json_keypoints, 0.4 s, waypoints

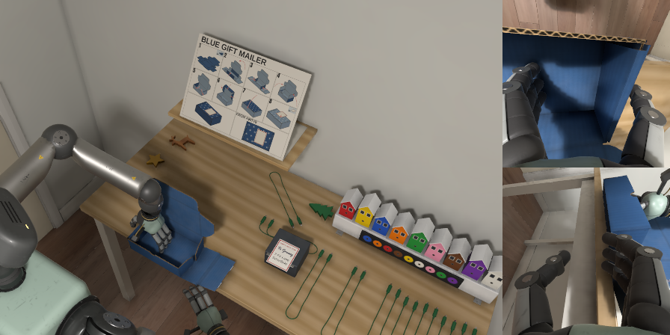R 431 -173 740, 44 90 -8, 5 7 100, 45, tips 0 -32 145, 23 30 147, 0 31 146, -23 29 146. L 508 66 812, 0 18 -98, -2 98 18, 121, tips 0 70 145, 23 -69 146, 0 -69 147, -23 -68 147. Base. Camera -123 -682 2243, 57 32 -75, 52 -85 3
{"right": {"points": [378.9, -280.5, 750.6, 429.8, -175.3, 708.1, 432.8, -170.7, 772.9], "thumb": [0.0, -32.0, 145.0], "index": [23.0, 30.0, 146.8], "middle": [0.0, 30.7, 146.4], "ring": [-23.0, 29.3, 146.4]}, "left": {"points": [508.2, 44.4, 929.9, 506.7, 135.7, 824.8, 509.9, -2.9, 799.0], "thumb": [0.0, 70.0, 145.2], "index": [23.0, -69.3, 146.4], "middle": [0.0, -68.7, 146.5], "ring": [-23.0, -67.8, 146.9]}, "base": [0.0, 0.0, 0.000]}

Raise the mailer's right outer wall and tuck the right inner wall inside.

{"right": {"points": [412.7, -282.7, 801.9, 438.4, -173.5, 748.1, 441.2, -162.1, 812.9], "thumb": [0.0, -32.6, 144.8], "index": [23.0, 31.1, 146.0], "middle": [0.0, 30.7, 146.6], "ring": [-23.0, 31.8, 147.2]}, "left": {"points": [507.1, 40.3, 914.7, 504.9, 136.5, 814.2, 507.9, -0.4, 781.7], "thumb": [0.0, 70.2, 145.1], "index": [23.0, -66.9, 147.5], "middle": [0.0, -68.6, 147.4], "ring": [-23.0, -78.7, 143.9]}, "base": [0.1, -0.1, -0.001]}
